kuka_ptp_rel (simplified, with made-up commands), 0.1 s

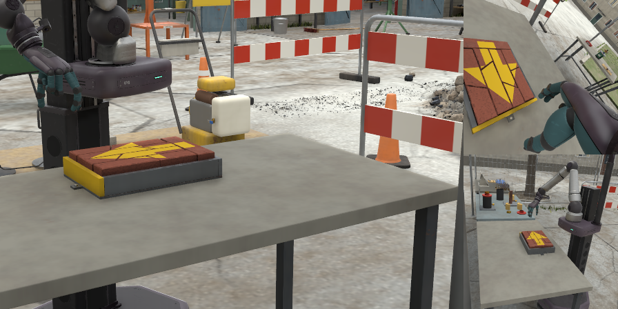R joints 111 29 38 113 27 47 -111, 234 -329 1003, 0 1 -100, 97 26 0, 80, tips 15 -1 125, 24 94 126, 6 94 126, -10 41 66, -21 39 59. Torso joints 735. Base. Camera 1632 -1463 1340, -60 76 -25, 79 62 0

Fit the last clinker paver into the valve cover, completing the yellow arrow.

END
